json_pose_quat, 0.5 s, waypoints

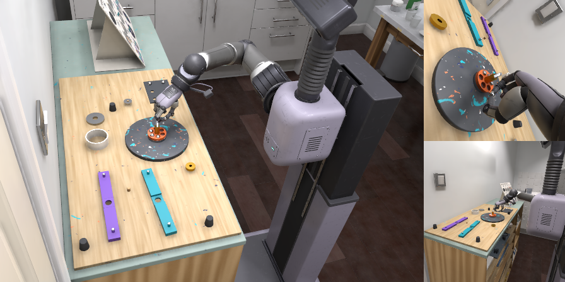R 390 -226 58, 17 -4 -98, 87 49 13, 3, tips 15 27 90, 16 49 92, 5 37 55, -8 35 49. Base. Camera 615 756 898, -28 -69 -67, -95 30 9
{"arm": {"position": [0.390, -0.226, 0.058], "rotation": [0.084, 0.507, 0.858, 0.024], "gripper": 0.003, "thumb": [0.015, 0.027, 0.090], "index": [0.016, 0.049, 0.092], "middle": [0.005, 0.037, 0.055], "ring": [-0.008, 0.035, 0.049]}, "base": [0.000, 0.000, 0.000]}

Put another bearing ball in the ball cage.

{"arm": {"position": [0.409, -0.218, 0.059], "rotation": [0.010, 0.785, 0.619, 0.003], "gripper": 0.000, "thumb": [0.015, 0.030, 0.088], "index": [0.016, 0.046, 0.090], "ring": [-0.008, 0.034, 0.049]}}
